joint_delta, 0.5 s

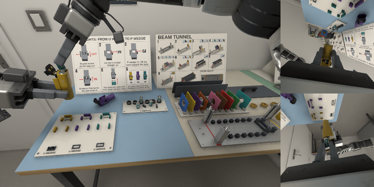R joints 120 3 -102 64 -29 64 133, 444 158 286, -12 66 -75, -98 -18 0, 15. L joints 50 74 -42 112 136 -53 124, 431 180 197, 24 -91 -35, 97 25 1, 28. Torso joints 368. Base. Camera 127 -10 396, 80 -9 -59, -11 -99 0

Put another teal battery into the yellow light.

R435576534584519405456485 L500501500501500500500472 B500500500
